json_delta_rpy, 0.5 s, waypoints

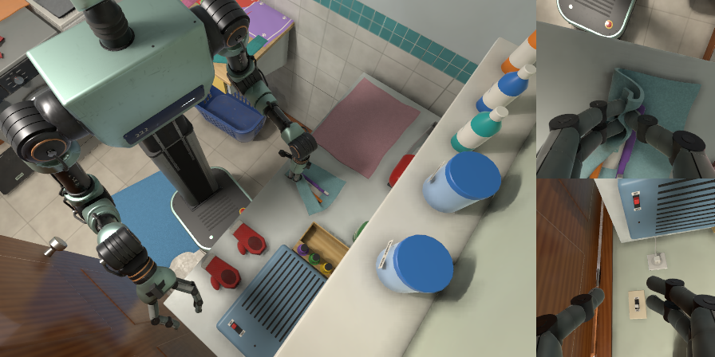R 511 -260 1211, 77 0 -64, 0 100 0, 45, tips 0 -32 145, 12 31 146, -12 30 146. L 337 304 909, 0 1 -100, -34 94 1, 0, tips 0 7 143, 12 -8 144, -12 -8 145. Base. Camera 617 -85 2033, -28 24 -93, 65 76 0

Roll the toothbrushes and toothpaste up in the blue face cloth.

{"right": {"position": {"x": 0.0, "y": 0.3, "z": -0.1}, "thumb": {"thumb_x": 0.0, "thumb_y": -0.1, "thumb_z": 0.0}, "index": {"index_x": 0.0, "index_y": 0.3, "index_z": 0.3}, "middle": {"middle_x": 0.0, "middle_y": 1.0, "middle_z": -0.3}}, "left": {"position": {"x": -1.1, "y": 14.5, "z": -5.3}, "rotation": {"roll": -0.1, "pitch": 0.1, "yaw": 2.6}, "thumb": {"thumb_x": 0.0, "thumb_y": -17.5, "thumb_z": -10.2}, "index": {"index_x": 0.0, "index_y": 14.0, "index_z": -6.3}, "middle": {"middle_x": 0.0, "middle_y": 14.7, "middle_z": -6.2}}, "base": {"forward": -0.1, "left": 0.2, "turn_left": 0.0}}
